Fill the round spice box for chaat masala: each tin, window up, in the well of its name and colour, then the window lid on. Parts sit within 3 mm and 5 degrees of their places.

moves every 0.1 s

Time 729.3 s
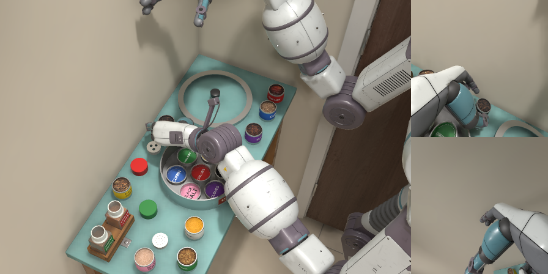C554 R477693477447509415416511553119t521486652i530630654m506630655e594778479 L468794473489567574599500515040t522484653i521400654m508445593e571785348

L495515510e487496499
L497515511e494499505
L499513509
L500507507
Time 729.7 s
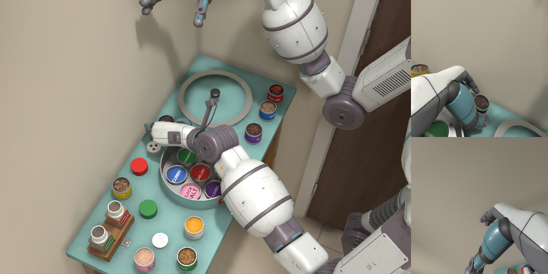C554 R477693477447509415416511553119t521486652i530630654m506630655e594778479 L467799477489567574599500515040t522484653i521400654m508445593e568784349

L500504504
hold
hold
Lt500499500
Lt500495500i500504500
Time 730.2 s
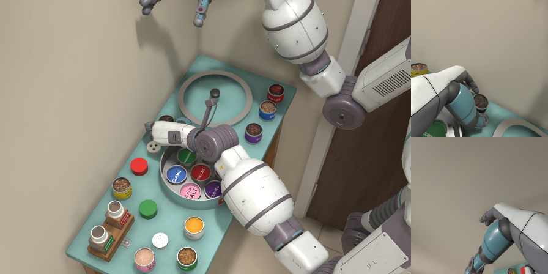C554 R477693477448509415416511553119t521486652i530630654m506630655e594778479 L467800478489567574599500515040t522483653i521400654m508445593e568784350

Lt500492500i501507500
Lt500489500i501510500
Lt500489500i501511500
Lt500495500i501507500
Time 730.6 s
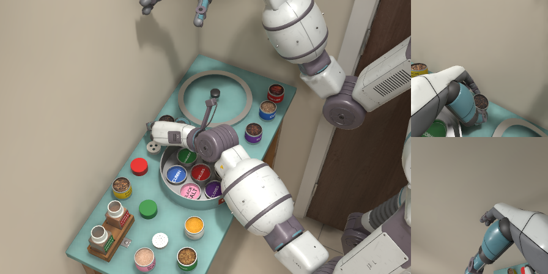C554 R477693477448509415416511553119t521486652i530630654m506630655e594778479 L467800478489567574599500515027t522475654i522408655m508445593e568784350

Lt500498499i500504499m500500498
Lt501491498i501510498m500501496
Lt501486497i502514497
L500492500m500500496
L500481500t501484497i502516497m500500496
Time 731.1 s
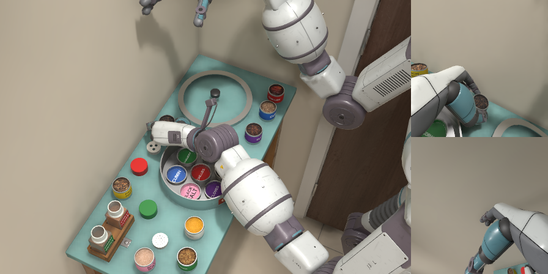C554 R477693477448509415416511553119t521486652i530630654m506630655e594778479 L467800478489567574599500515026t522474653i522410654m508446589e568784350

L502468497500503500500m500500496
L507460493499507500500m500500496e478490480
L512464488500512500500t501484497m500500496
L516476483500517499500
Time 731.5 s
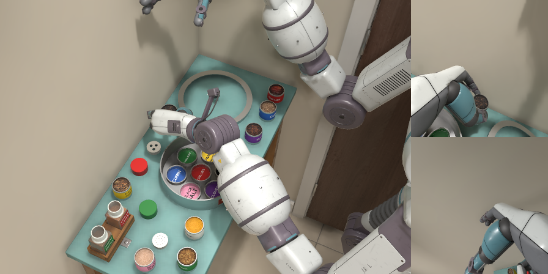C554 R477693477447509415416511553119t521486652i530630654m506630655e594777479 L470784476495567574600501506026t522474653i522410654m508446583e561781343

L519488479500519499500m500500496
L521491478500520500500
L523496478501520500500
L523497477501520499500m500498498
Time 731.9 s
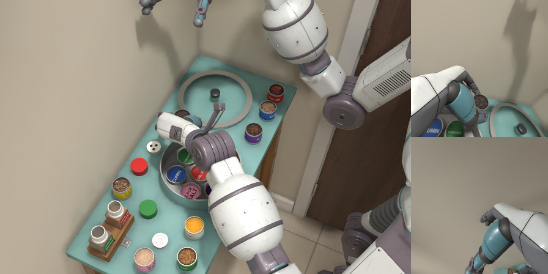C554 R477693477448509415416511553119t521486652i530630654m506630655e594778479 L480781467516567572598501478026t522474653i522410654m509446580e550771322

L524499477500520499500
L524500477500520499500
L524501477501520499500
L524502477501520499500
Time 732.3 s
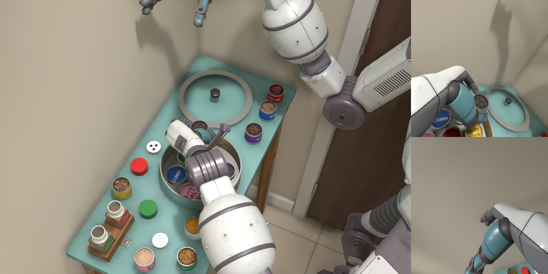C554 R477693477448509415416511553119t521486652i530630654m506630655e594778479 L491781457535567565588500452027t522474653i522410654m508444578e541757303

L523502478500520500500
L522502478500520500500
L521503480500520499500
L519503482500519499500
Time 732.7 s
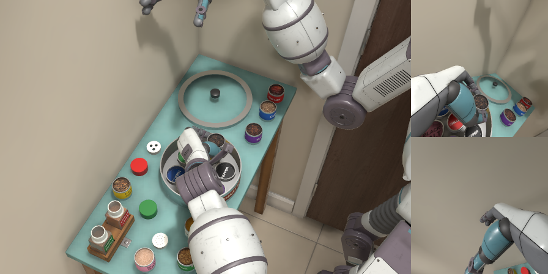C554 R477693477448509415416511553119t521486652i530630654m506630655e594778479 L501782447552568552571500429027t522474653i522410654m508444578e535745294

L516504485501517499500
L512505488501513499500
L508505493500509499500
L503504497
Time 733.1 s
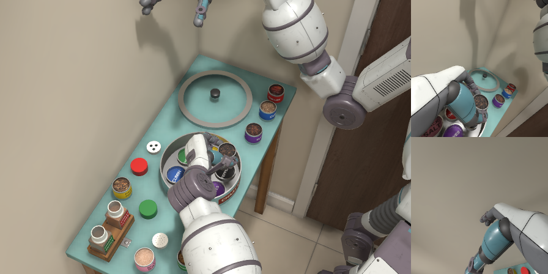C554 R477693477448509415416511553119t521486652i530630654m506630655e594778479 L507783442561567543557501418027t522474653i522410654m508444578e534743293

hold
hold
L500500500
hold
hold
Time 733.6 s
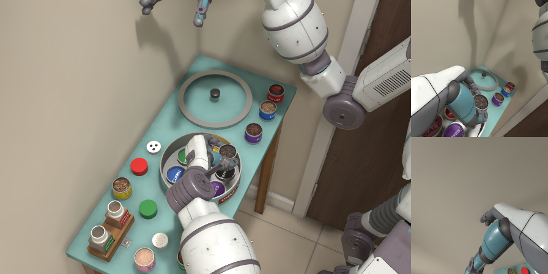C554 R477693477448509415416511553119t521486652i530630654m506630655e594778479 L507784441562567541555500417027t522474653i522410654m508444578e534743293

L500506500
L498515500e501503502
L498522500
L498525500
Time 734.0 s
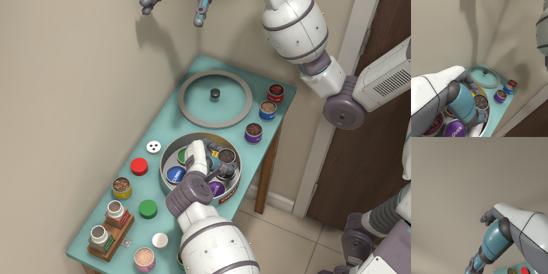C554 R477693477447509415416511553119t521486652i530630654m506630655e594778479 L507791441562567541555500416027t522474653i522410654m508444578e534744294

L500524500
L500520500
L500514500
L500510500
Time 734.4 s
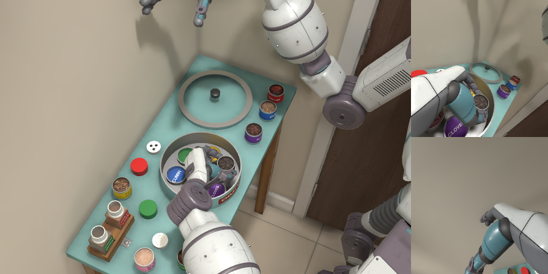C554 R477693477447509415416511553119t521486652i530630654m506630655e594778479 L507799441562567541555500416027t522474653i522410654m508444578e536748296

L500505500
L500502500
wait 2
Lt500489498i501511498
Lt500497500i500503500
Lt500501500i500499500
hold
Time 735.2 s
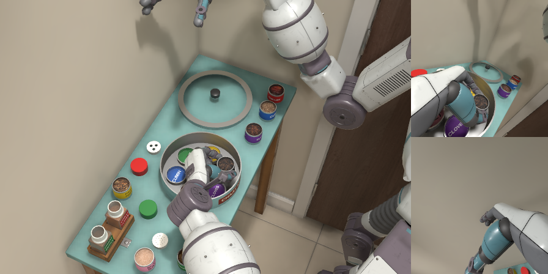C554 R477693477448509415416511553119t521486652i530630654m506630655e594778479 L506800441562567541555500416028t522475653i522409654m508444578e537748296

Lt500501500i500499500
Lt500501500
Lt500502500i500498500
Lt500502500
hold
Lt500502500m500501506
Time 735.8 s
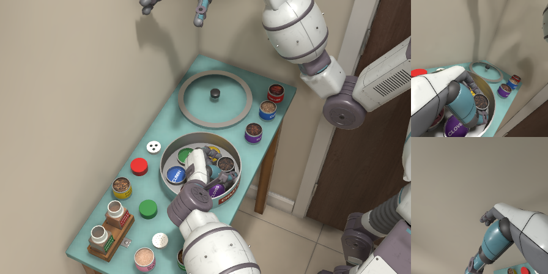C554 R477693477448509415416511553119t521486652i530630654m506630655e594778479 L507800441562567541555500416033t522478653i522406654m508444578e537748296

L500497500m500501507
L500487500i500499500m500500507
L501475502m500500507
L507467512501499500500m500500507
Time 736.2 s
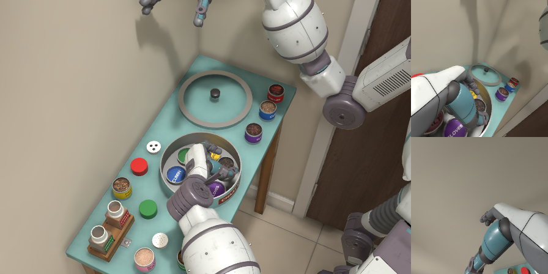C554 R477693477448509415416511553119t521486652i530630654m506630655e594778479 L507792442562567541555500417034t522479653i522405654m508445588e536747295

L514468524501499499500m500501506
L521480537501499498500
L524492546501498497500e493516528
L526501549502498497500e497520533
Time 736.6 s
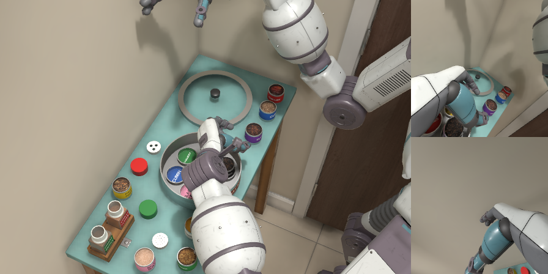C554 R477694477447509415416511553119t521486652i530630654m506630655e594778479 L516785459563564544557499418033t522479653i522405654m508446593e532750303

L526503548502498498500e500522535
L527505547502498498500
L527507547502498498500
L526506547502497499500
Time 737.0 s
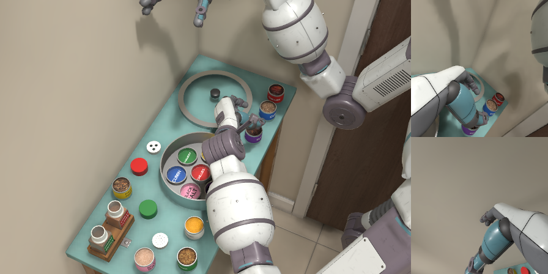C554 R477693476447509415416511553119t521486652i530630654m506630655e594778479 L528788479564561547559500419033t522479653i522405654m508446593e533760319

L526507547501497499500
L526509546501498498500
L524509543502498498500
L520508535502498499500
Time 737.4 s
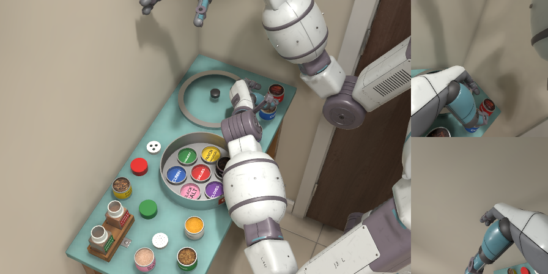C554 R477693477447509415416511553119t521486652i530630654m506630655e594778479 L539791499565558550561500421033t522479653i522405654m508446593e539769336

L516507525501498500500
L509506513
hold
L500501500
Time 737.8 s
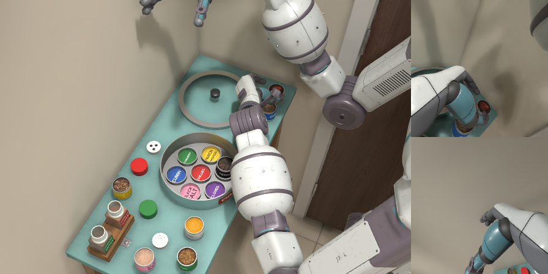C554 R477693477447509415416511553119t521486652i530630654m506630655e594778479 L542793504564558551562500422033t522479653i522405654m508446593e543773343

hold
L500500500
hold
L501501501t500503500i500497500
L504506503t500504500i500495500
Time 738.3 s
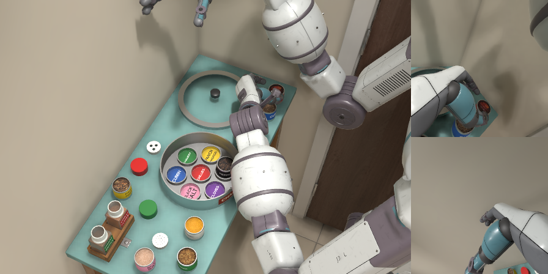C554 R477693477447509415416511553119t521486652i530630654m506630655e594778479 L542793504564558551562500422034t522480653i522404654m508446593e543773343

L507511506
L509515508
L509516508t500501500
L508513507
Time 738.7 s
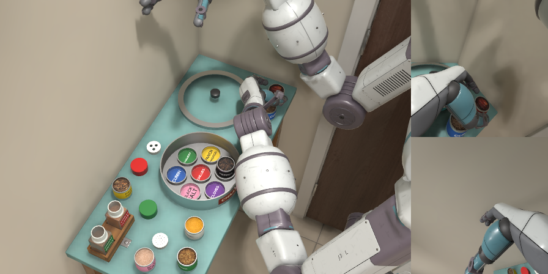C554 R477693477447509415416511553119t521486652i530630654m506630655e594778479 L546799507564558551562500422039t522483653i522400654m508446593e546775345

L505508504
L502503502
L500501500
hold
hold
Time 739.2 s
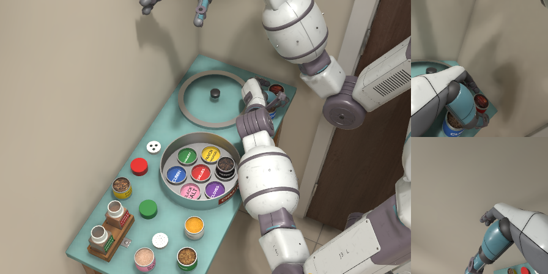C554 R477693477448509415416511553119t521486652i530630654m506630655e594778479 L547801508564558551562500422040t522483653i522400654m508446593e547776346

Lt500498500i500502500
Lt500494500i500505500
Lt500491500i500509500
Lt500489500i501510500
Lt500490500i501511500
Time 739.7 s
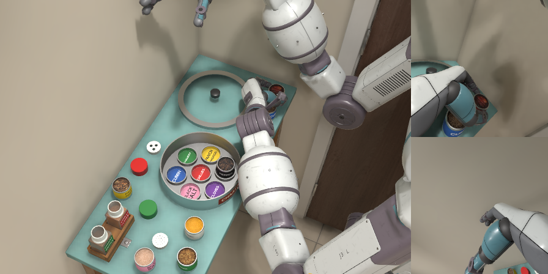C554 R477693477448509415416511553119t521486652i530630654m506630655e594778479 L547801508564558551562500422027t522475653i522408655m508446593e547776346

Lt500500499i500501500
Lt500495499i500507499m500500497
Lt501488497i501513497m500501496
L500498500t501485497i502514497
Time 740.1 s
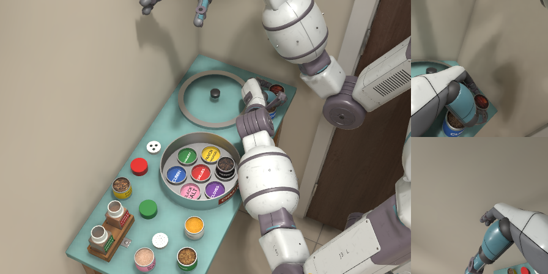C554 R477693477448509415416511553119t521486652i530630654m506630655e594778479 L547801508564558551562500422026t522475653i522410654m509446590e547776346

L500488500t501483497i502516497m500500496
L499475498m500500496
L494464492500498500500m500500496
L487462483500497499500m500500496
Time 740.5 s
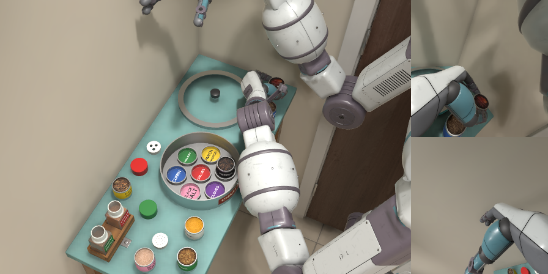C554 R477693477448509415416511553119t521486652i530630654m506630655e594778479 L545790506563558552564500423026t521474653i522410654m509446585e547775345

L478470472500495500500
L471481464500493500500t502484497m500500496e495490465
L468490459500493499500
L467494458500493500500m500499497
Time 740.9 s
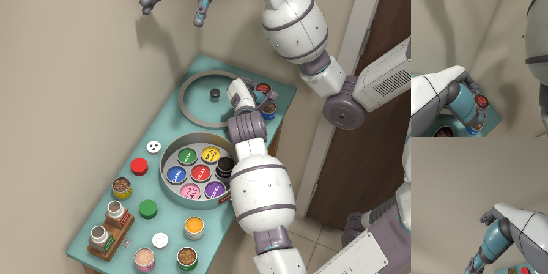C554 R477693477448509415416511553119t521486652i530630654m506630655e594778479 L532782490557558558571500430026t521474653i522410654m509446581e544771331

L468498459500493500500
L468499459501494500500
L468500459500494499500m500499499
L467501459500493499500
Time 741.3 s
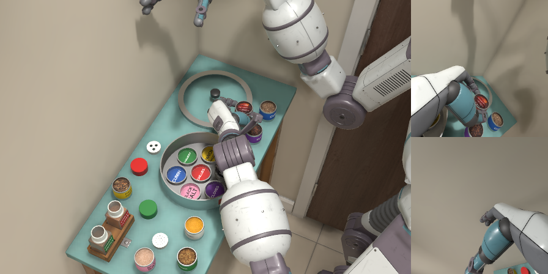C554 R477693477448509415416511553119t521486652i530630654m506630655e594778479 L518781473551557564578500437026t521474653i522410654m509445579e545765314

L467502459500493500500
L467502458500493500500
L467502459500493500500
L468503459500493500500
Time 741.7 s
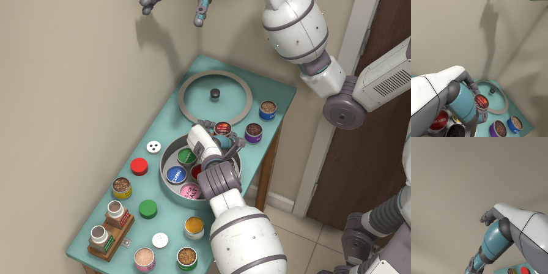C554 R477693477448509415416511553119t521486652i530630654m506630655e594778479 L503782455544557569584500446027t521474653i522410654m509444579e546757299

L469504460500493500500
L471504463500493500500e501480473
L477505470500494500500
L482506478500495500500
